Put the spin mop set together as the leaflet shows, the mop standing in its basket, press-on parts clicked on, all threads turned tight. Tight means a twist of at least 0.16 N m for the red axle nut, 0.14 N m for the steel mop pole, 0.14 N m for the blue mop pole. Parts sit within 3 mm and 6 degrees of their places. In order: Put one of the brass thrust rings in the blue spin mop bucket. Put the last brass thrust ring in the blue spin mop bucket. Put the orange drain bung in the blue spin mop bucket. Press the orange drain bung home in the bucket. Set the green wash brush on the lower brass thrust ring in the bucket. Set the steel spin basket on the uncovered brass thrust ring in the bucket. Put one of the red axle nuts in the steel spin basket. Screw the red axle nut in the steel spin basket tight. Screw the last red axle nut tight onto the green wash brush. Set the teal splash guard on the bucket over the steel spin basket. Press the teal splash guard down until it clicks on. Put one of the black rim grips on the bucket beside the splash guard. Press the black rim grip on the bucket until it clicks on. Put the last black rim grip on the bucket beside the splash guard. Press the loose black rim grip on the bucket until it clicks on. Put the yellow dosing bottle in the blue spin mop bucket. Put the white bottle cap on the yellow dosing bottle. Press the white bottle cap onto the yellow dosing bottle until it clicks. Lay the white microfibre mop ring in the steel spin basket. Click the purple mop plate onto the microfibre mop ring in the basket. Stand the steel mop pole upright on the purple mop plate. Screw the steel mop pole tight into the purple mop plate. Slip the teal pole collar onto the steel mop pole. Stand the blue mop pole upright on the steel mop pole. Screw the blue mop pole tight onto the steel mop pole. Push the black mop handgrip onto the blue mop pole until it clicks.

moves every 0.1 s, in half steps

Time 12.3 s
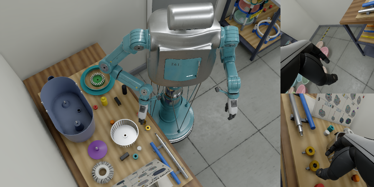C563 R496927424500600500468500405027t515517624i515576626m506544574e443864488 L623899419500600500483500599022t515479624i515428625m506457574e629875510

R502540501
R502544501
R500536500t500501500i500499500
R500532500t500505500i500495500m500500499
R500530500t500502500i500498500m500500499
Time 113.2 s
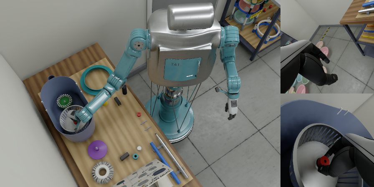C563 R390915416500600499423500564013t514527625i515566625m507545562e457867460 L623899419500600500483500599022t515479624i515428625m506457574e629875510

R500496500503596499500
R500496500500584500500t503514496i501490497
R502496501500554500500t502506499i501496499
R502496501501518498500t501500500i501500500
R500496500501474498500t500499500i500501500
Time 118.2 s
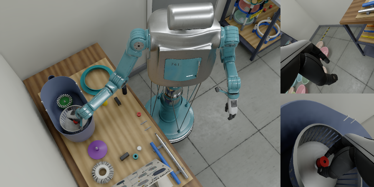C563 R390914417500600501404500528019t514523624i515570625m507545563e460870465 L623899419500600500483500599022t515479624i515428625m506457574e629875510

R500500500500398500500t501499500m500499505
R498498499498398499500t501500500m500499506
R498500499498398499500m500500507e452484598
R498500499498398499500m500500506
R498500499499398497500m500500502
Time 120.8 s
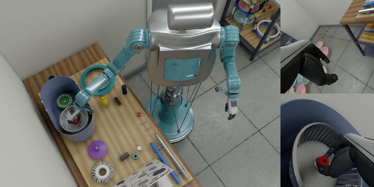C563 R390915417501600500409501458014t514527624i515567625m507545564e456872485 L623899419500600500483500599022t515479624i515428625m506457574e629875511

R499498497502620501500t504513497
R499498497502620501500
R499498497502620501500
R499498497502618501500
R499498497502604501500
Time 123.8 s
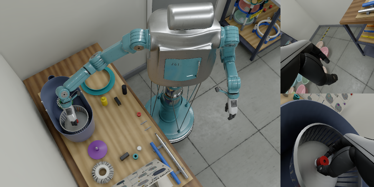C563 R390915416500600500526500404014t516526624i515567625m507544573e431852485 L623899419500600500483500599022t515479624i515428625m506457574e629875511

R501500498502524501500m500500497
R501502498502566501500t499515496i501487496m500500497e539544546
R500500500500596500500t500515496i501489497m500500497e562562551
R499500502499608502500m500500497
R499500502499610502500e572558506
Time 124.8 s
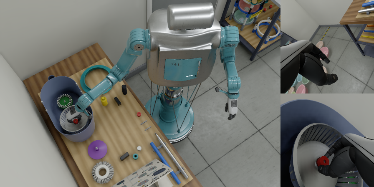C563 R390915416501600499401500483013t515527624i515566625m507544565e462874476 L623899419500600500483500599022t515479624i515428625m506457574e629875510

R500500500502620501500t502514497m500501498
R500500500503620499500
R500500500503614499500
R500500500503600499500
R502498501503586499500
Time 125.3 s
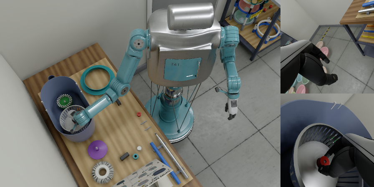C563 R390915416500600500436500577013t514527624i515566625m507544563e461861447 L623899419500600500483500599022t515479624i515428625m506457574e629875511

R502500501500572500500t502511498i501491498
R502500501500540500500t501504499i501497499
R500498500500504500500t500499500i500501500
R500500500501462498500t500499500i500501500
R500500500500428500500t500498500i500502500
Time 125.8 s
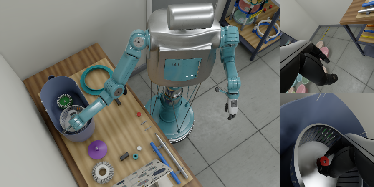C563 R390915416500600500453500588016t514525625i515568625m507544563e456855442 L623899419500600500483500599022t515479624i515428625m506457574e629875511

R500500500500410500500t500498500i500502500
R500500500500402500500e535570591
R500500500500398500500
R500500500500398500500t500499500m500499505
R500500500500398500500m500499506
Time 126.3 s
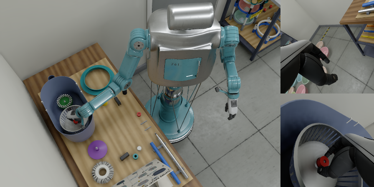C563 R390915416500600500402500519018t514523625i515570625m507544564e465872465 L623899419500600500483500599022t515479624i515428625m506457574e629875510

R500500500500398500500m499500507
R497500501500398500500t501500500m499500506e453496600
R497500501498398499500
R498500499499398497500m500500503
R498498499499398497500m500500502
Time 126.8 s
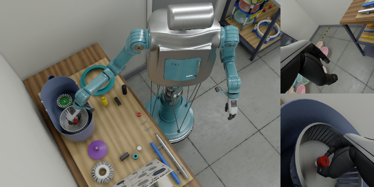C563 R390915416499600501427500431019t515523625i515570625m506543572e453870489 L623899419500600500483500599022t515479624i515428625m506457574e629875510

R498500499499398497500
R496500500499398497500t500502500m500500502e427442503
R496498500499398497500t500506500i500496500
R497496498498400499500
R497494498496428500500t500501500i500496500
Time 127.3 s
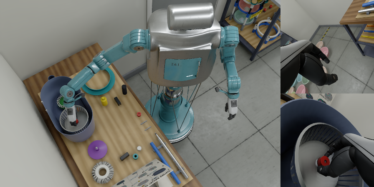C563 R390915416499600501512501401015t515525625i515568625m506543574e434855488 L623899419500600500483500599022t515479624i515428625m506457574e629875510

R498496499498468499500i500495500
Ri500495500
Rt500507498i500497499m500500499
Rt500513497i501493497m500500497
Rt501517496i502488496
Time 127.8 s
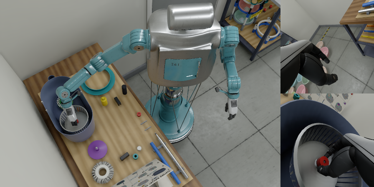C563 R390915416500600500526500404013t515526624i515566625m506543573e432853485 L623899419500600500483500599022t515479624i515428625m506457574e629875510

Rt501515496m500500497
R500502500m500500497
Rm500500497
R500502500t501513497m500500497
hold
Rm500500497
R500502500500512500500
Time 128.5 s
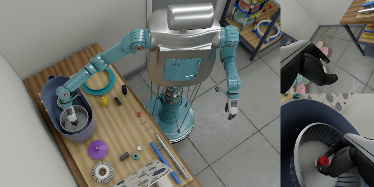C563 R390915416500600500526500403012t515527624i516566625m506543568e432853485 L623899419500600500483500599022t515479624i515428625m506457574e629875510

R500502500500552500500
R500504500500590500500m500500497e545542559
R499502502500604500500
R500502500499606502500e565554520
R500504500499608502500m500501499
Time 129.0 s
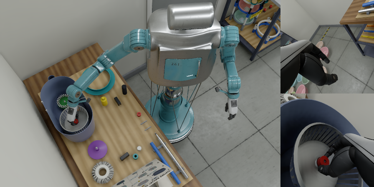C563 R390915416500600501455501410012t515527624i516566625m506543564e443863494 L623899419500600500483500599022t515479624i515428625m506457574e629875511

R499502502497614501500
R499502502499620502500
R499502502500622500500
R499502502502620501500
R500502500502620501500
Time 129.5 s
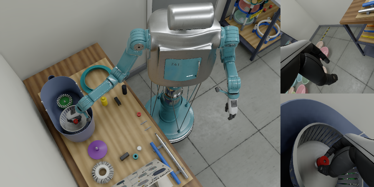C563 R390915417501600500400501496013t515527624i516566625m506544563e462873474 L623899419500600500483500599022t515479624i515428625m506457574e629875510

R500502500502620501500
R500502500502620501500
R500502500502606501500t503514497
R500502500502588501500
R499502502502578501500
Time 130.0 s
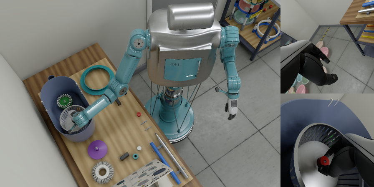C563 R390915416500600500442500582013t514527624i516566625m506544563e459859445 L623899419500600500483500599022t515479624i515428625m506457574e629875511

R499502502500556500500t502507499i501494499
R500502500500522500500t499500500i500500501
R500502500500482500500t500499500i500501500e523522505
R499502502500442500500t500498500i500501500
R499502502500416500500i500502499
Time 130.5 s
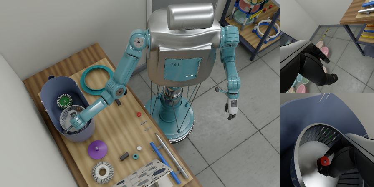C563 R390915416500600500447500585016t514525625i516567626m506544563e459857443 L623899419500600500483500599022t515479624i515428625m506457574e629875511

R502500501500404500500t500498500
R502500501500400500500i500502500
R500500500502398501500i500501500
R498500499500398500500m500499504
R498500499500398500500m500500506e481522601
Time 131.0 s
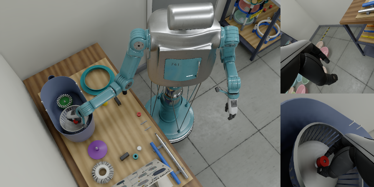C563 R390915417500600501400500510019t515523625i516570625m506544564e467873465 L623899419500600500483500599022t515479624i515428625m506457574e629875510

R498500499500398500500m500500506
R500500500498396499500m500500506
R500500500498396499500m500500505
R498500499498398499500m500499503
R498500499499398497500m500500502
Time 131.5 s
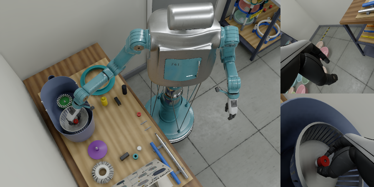C563 R390915416499600501434500425018t515523625i516570625m506544573e452870489 L623899419500600500483500599022t515479624i515428625m506457574e629875510

R498500499499398497500
R498500499499398497500t501506499i500497500m500500501e428444490
R498498499499398497500t501507499i500496500
R498496499498412499500
R497496501497448501500t500502500i500499500
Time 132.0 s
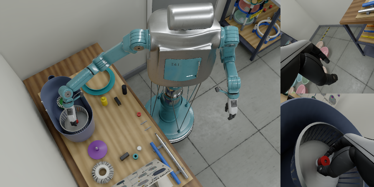C563 R390916416500600501518501402015t517526625i515568625m506543574e434856486 L623899419500600500483500599022t515479624i515428625m506457574e629875510

Rt498507498i500495498m500500499
Rt498512497i501490497m500500497
Rt499514497i502488497
R497498498501514498500t499515496i502486497m500500497
R498498499503554499500t499516495i502485496m500500497
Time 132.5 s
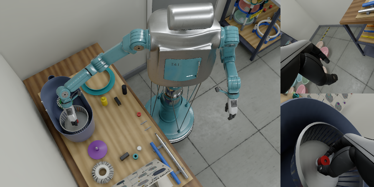C563 R390916417500600500523500403013t516527624i516567625m507543571e434855485 L623899419500600500483500599022t515479624i515428625m506457574e629875510

R498500499502592501500m500500497e549546557
R499500502499608502500m500500497
R497498501497610501500m500500497e572556513
R497498501499612502500t501516496m500500497
R496498502499616502500t501513497i501488497m500500497
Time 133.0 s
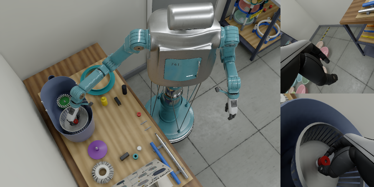C563 R390916416501600500436501423013t515527624i516567625m507543566e450868491 L623899419500600500483500599022t515479624i515428625m506457574e629875511

R496498502501618503500t501511497i501489497
R498498503502616501500t501509498i500492498m500501498
R498498503502604501500
R500498504502590501500t501511498i501491498
R500498504502576501500t501512497i501489497m500501499
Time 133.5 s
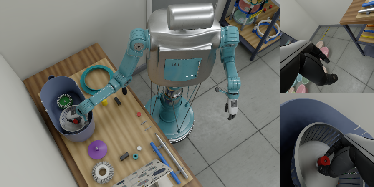C563 R390916416501600499401501511014t515527624i516568625m507544563e465873467 L623899419500600500483500599022t515479624i515428625m506457574e629875511

R500498504502566501500t501510498i501491498
R499498502502542501500t501503499i500497499
R497498501502516501500t501499500i500502500m500499501
Rt502498500i500503500
R500498500t502498500i500503500
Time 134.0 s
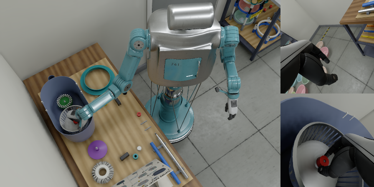C563 R390915417500600500409500542016t514525624i516568625m507544563e465870458 L623899419500600500483500599022t515479624i515428625m506457574e629875511

Rt501499500
Ri499500500
R500502500500496500500i500499500
R500502500500490500500t500499500i500500501m500500503
R500500500500468500500m500500506
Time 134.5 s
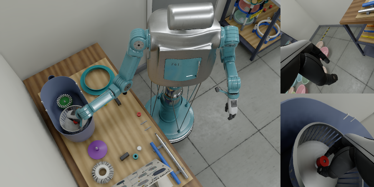C563 R390915417500600500407500536018t515524624i516569625m507544565e465870459 L623899419500600500483500599022t515479624i515428625m506457574e629875511

R500500500500444500500m500500506
R500500500500432500500i499501500m500500506
R500500500500432500500m500500505
R500500500500456500500m500500502
R500500500500484500500m500500502
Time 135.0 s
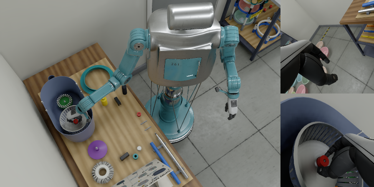C563 R390915417500600501401500488019t515523624i515571626m507544573e464874473 L623899419500600500483500599022t515479624i515428625m506457574e629875511

hold
hold
R500500500498500499500
R498500499t500503500i500496500
Rt500505500i500494500
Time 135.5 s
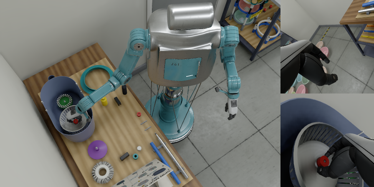C563 R390915416500600500401500487017t515524624i515569626m507543573e464874473 L623899419500600500483500599022t515479624i515428625m506457574e629875511

Rt500505500i500494500
Rt500499500i500494500
Rt501508498i502491497
Rt502517495i503483494m500500497
R502500501500502500500t503525492i504477491
R502500501500514500500t502524492m500500497
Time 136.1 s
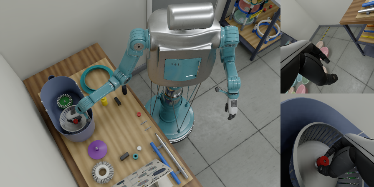C563 R390915417500600500401500489013t515527624i516565625m507544571e464874473 L623899419500600500483500599022t515479624i515428625m506457574e629875511

R500498500500524500500m500500497
R500498500500530500500t503523493m500500497
R500500500500532500500m500500497
R502500501500532500500
R502500501500532500500t506523493m500500497
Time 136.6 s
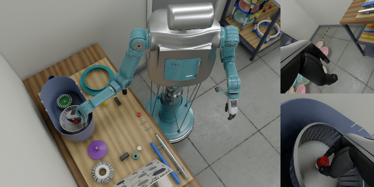C563 R390915416500600499401500516012t512527624i517565625m507544567e466873466 L623899419500600500483500599022t515479624i515428625m506457574e629875511

R502500501500532500500e496490473
R501498503500532500500
R501498503503532499500t508523493m500501497
R502500501503532499500
R502500501500532500500t510523493
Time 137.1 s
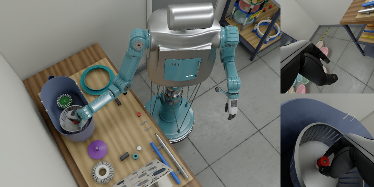C563 R390915416500600500410500544013t510527624i517565625m507545563e465870458 L623899419500600500483500599022t515479624i515428625m506457574e629875511

R501498503500530500500
R502498501500520500500
R499498497
Rt510523492
hold
Rt508518495i501484495
Rt503506499i500494499
Rt500499500i500501500
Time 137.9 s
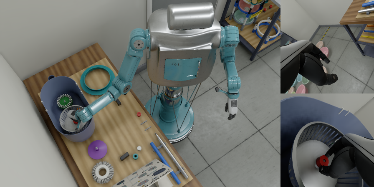C563 R390915417500600500416500554013t511527624i515565625m507545563e465868454 L623899419500600500483500599022t515479624i515428625m506457574e629875511

Rt500498500i501501500
Rt501498500i501501500
Rt501498500i501502500
Rt501498500
Rt501498500
hold
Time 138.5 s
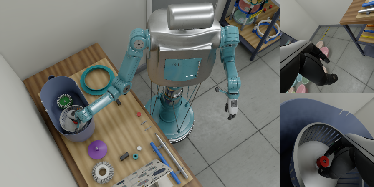C563 R390915416500600500416500554019t512523624i517569625m507545563e465867454 L623899419500600500483500599022t515479624i515428625m506457574e629875511

Rm500500502
Rt502500500i499501500m500499506
R500500500500496500500
R500500500500486500500t502501500m499500506
R500502500500458500500i499501500m499500506
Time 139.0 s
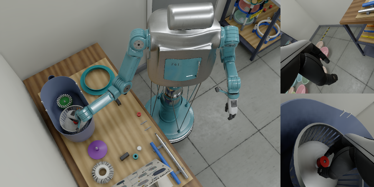C563 R390915416500600500411500546019t514523624i516570625m506544570e465868455 L623899419500600500483500599022t515479624i515428625m506457574e629875511

R500502500500430500500t501501500
R500500500500414500500
R500498500500416500500m500500502
R500498500500448500500
R500500500498482499500
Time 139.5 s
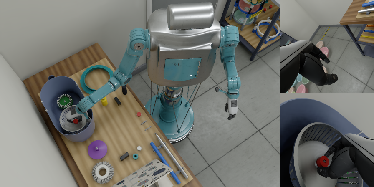C563 R390915416500600500401500488018t514523624i515570625m506543574e465874472 L623899419500600500483500599022t515479624i515428625m506457574e629875511

hold
R500500500500500500500
Rt501502500i500497500
Rt501504500i500495500
Ri500495500
Rt500503501i500495500
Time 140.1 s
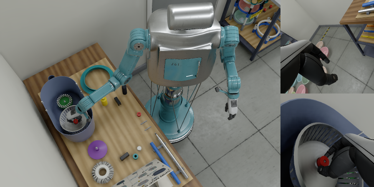C563 R390915416500600500401500487015t515526624i515567626m506543574e464874473 L623899419500600500483500599022t515479624i515428625m506457574e629875511

Rt500503500i500495499
Rt501513497i502486496m500500497
Rt502522492i503477491
Rt502525491i504475490m500500497
R500500500500502500500t502526491i504474490m500500497
R500500500500512500500m500500497
R500500500500524500500m500500497
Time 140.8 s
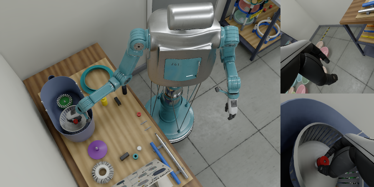C563 R390915416500600500400500491012t515527624i515565625m506544570e465874472 L623899419500600500483500599022t515479624i515428625m506457574e629875511

R502500501500532500500m500500497
R502500501500534500500
R501500503500532500500t506526491m500500497
R501500503500530500500
R502500504502520501500t509526492m500500497
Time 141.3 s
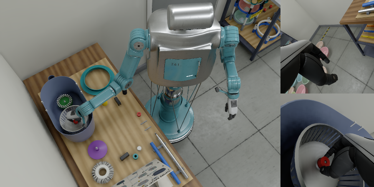C563 R390915416500600499402500519011t509528624i515564625m506544566e466872463 L623899419500600500483500599022t515479624i515428625m506457574e629875511

hold
R501500506501502498500t512526491i504476491m500501498
R501500506501502498500
R501500506501504498500
R502500504500512500500
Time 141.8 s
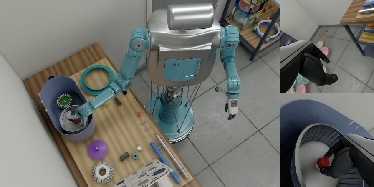C563 R390915416500600500403500522012t509528624i515565625m506545563e466872462 L623899419500600500483500599022t515479624i515428625m506457574e629875511

R502500504500520500500t512526491
R502500504501526498500
R502500504501526498500t513526491
R501500503502526501500
R502500504502526501500
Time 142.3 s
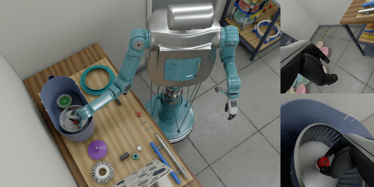C563 R390915416500600500409500541012t509527624i515564625m506545563e466869457 L623899419500600500483500599022t515479624i515428625m506457574e629875511

Rt515526491
R502500501501508498500
hold
hold
R503500502500512500500t517527491i504477492
